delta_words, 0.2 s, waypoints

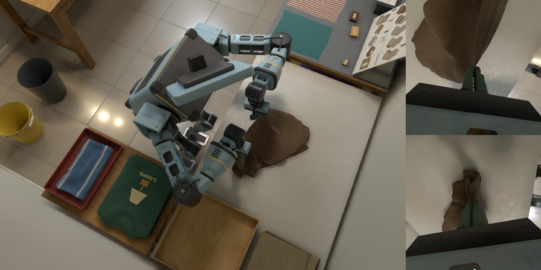R 121 1411 468, 17 98 -9, -87 20 45, 5. L 218 1413 661, 17 98 -10, -87 20 45, 4. Base. Camera 1543, -4 93 37, 100 4 0

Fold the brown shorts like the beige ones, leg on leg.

R right 14 up 29 tipleft 1 close 5 L right 14 up 31 tipaway 1 tipleft 1 close 4
